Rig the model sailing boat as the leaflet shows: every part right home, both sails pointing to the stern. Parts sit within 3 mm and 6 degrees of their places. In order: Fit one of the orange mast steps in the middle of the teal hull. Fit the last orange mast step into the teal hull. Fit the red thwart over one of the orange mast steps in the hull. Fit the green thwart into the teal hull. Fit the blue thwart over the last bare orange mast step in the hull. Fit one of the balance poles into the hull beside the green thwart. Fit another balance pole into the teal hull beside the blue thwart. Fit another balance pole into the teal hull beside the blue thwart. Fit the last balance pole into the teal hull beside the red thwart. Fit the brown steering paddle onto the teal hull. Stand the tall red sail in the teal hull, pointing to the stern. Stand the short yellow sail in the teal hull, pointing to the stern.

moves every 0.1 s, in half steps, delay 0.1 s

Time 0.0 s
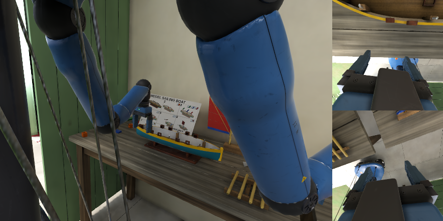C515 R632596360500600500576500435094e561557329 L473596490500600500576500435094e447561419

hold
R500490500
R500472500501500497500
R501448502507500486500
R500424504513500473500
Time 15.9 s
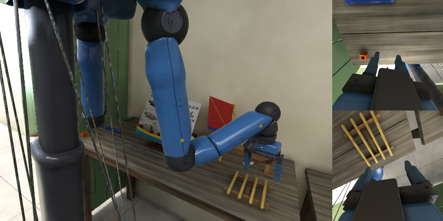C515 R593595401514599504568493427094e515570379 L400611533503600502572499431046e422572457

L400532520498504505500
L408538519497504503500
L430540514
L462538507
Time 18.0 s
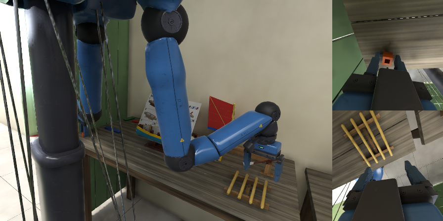C515 R593595401514599504568493427094e515570379 L376631539500600499569500428035e414570469

hold
hold
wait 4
L500482500
L502464499
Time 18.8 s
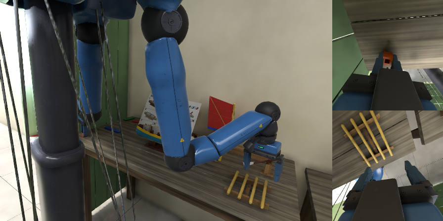C515 R593595401514599504568493427094e515570379 L376631539500600499569500428025e414570469

L508444499500498500500
L520432496500496500500
L545434494500496500500
L570442492499496498500
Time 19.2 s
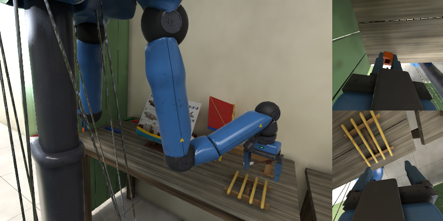C515 R593595401514599504568493427094e515570379 L378619539499600500570501429025e415570468

L589454491499496498500
L602466490
L606474490502496499500
L608478490506496500500
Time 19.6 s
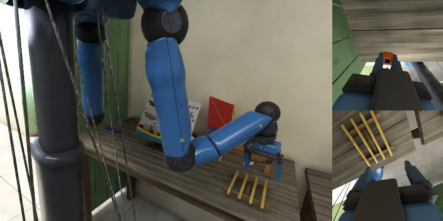C515 R593595401514599504568493427094e515570379 L396609536499600500572501431025e420572463

L608478490508496499500
L609478491510496498500
L611478491509496496500
L611478491508496494500
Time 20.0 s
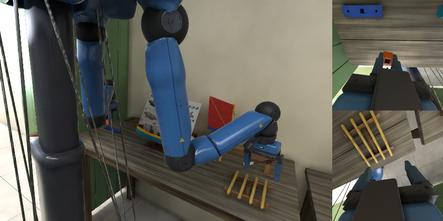C515 R593595401514599504568493427094e515570379 L420604534498600506575505434025e423572455

L609478491508496492500
L609478491507498491500
L611478491505498491500
L612478488505496491500
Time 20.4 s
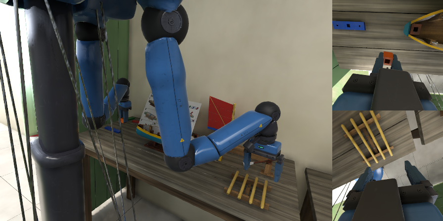C515 R593595401514599504568493427094e515570379 L444599531502599512577506436025e423572454

L613480485504496490500
L612482482502498488500
L609486476500498489500
L609488470498498490500
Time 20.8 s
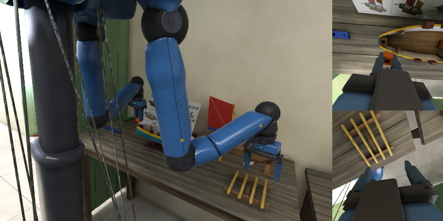C515 R593595401514599504568493427094e515570379 L468594528508599515579503438025e426572458

L608490462496496491500
L605494456495496493500
L604496452493498494500
L602500449492498497500
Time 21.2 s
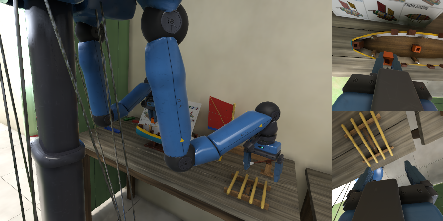C515 R593595401514599504568493427094e515570379 L491592519513598514580498440025e433571462

L601500447493496499500
L601500447493496499500
L600500448492498501500
L599500446491498504500
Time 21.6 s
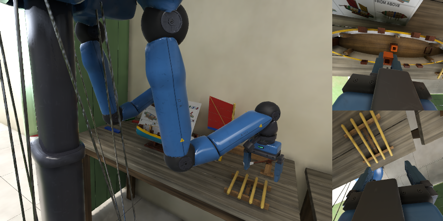C515 R593595401514599504568493427094e515570379 L513592508513599509582494443025e444569465

L599500446492496506500
L597500447492496508500
L597502447490496513500
L595504447492498516500
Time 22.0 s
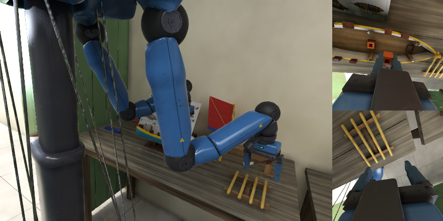C515 R593595401514599504568493427094e515570379 L534592496508600503584495445025e460563467

L588514452494498511500
L576526460497496503500
L548540474
L522550486
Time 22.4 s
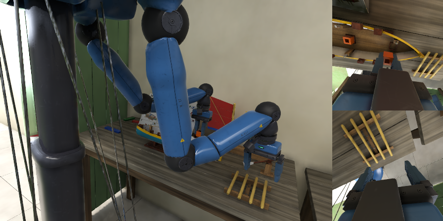C515 R593596401514599504568493427094e515570379 L553596485498600499585501447025e477553466

L507558495
L502560499
L500552500
L500540500
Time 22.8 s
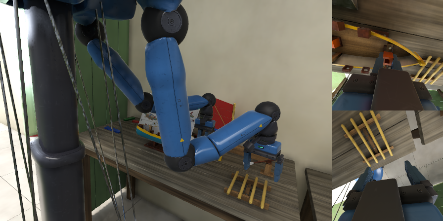C515 R593595401514599504568493427094e515570379 L555608484499600499585500448025e479552466

L500522500
hold
hold
hold
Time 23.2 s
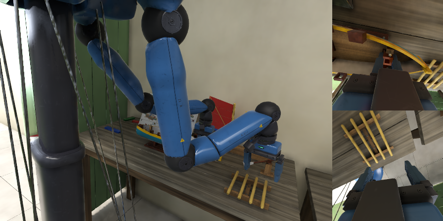C515 R593596401514599504568493427094e515570379 L556613484499600499585500448025e478552466

hold
L499506498
L499512498
L499514498
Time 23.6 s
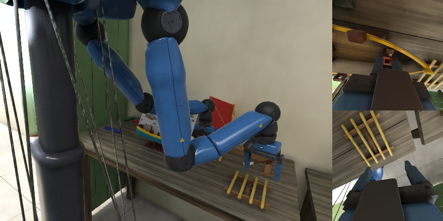C515 R593595401514599504568493427094e515570379 L555614484499600499585500448025e478552466

L500512500
hold
hold
L498502501
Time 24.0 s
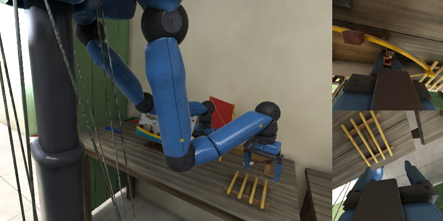C515 R593595401514599504568493427094e515570379 L556616483499600499585500448025e478552466

hold
L498502501500500500515
L498502501500500500513
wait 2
L500500500
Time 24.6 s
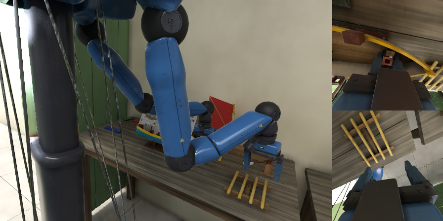C515 R593595401514599504568493427094e515570379 L555616483499600499585500448038e478552466

hold
L502496499
L500486500
L500472500
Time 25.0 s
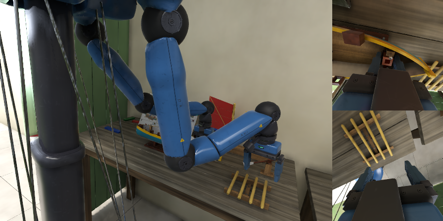C515 R593595401514599504568493427094e515570379 L555616484499600499585500448038e478552466

L500452500
L499436498
L499430498
L500432500
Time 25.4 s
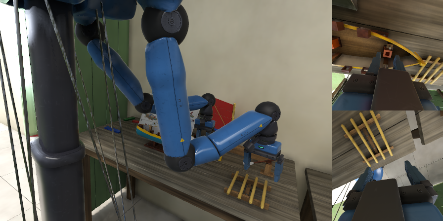C515 R593595401514599504568493427094e515570379 L555605483500600499585500448038e478552465

L500446500
L500464500
L500482500
hold
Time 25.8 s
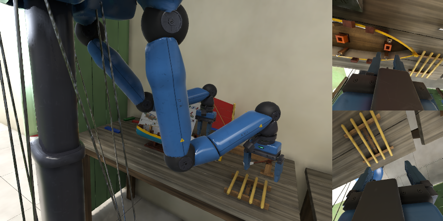C515 R593595401514599504568493427094e515570379 L555594483500600499585500448038e479551466

hold
B501501500
B504508496
B511519489
L498500505500500500500 B519532483
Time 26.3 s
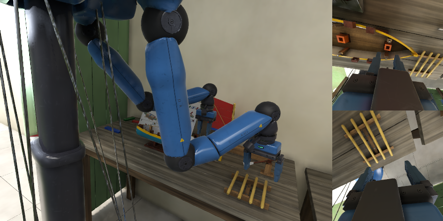C515 R593596401514599504568494427094e514570380 L556594484499600499585500447038e479551467

B525541478
B528546475
B528546475
B526542477
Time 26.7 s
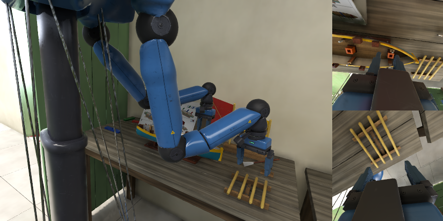C515 R588595412514599503563493423094e509570395 L557594496499600499581500442038e480551484

B520532482
B512520488
hold
hold
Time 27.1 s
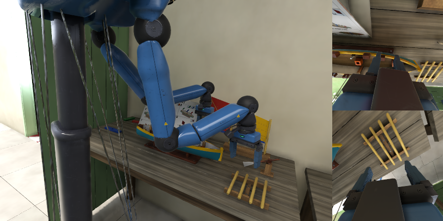C515 R586595422514599501559493419094e505570408 L559594508499600499578500438038e481551499

hold
hold
hold
hold
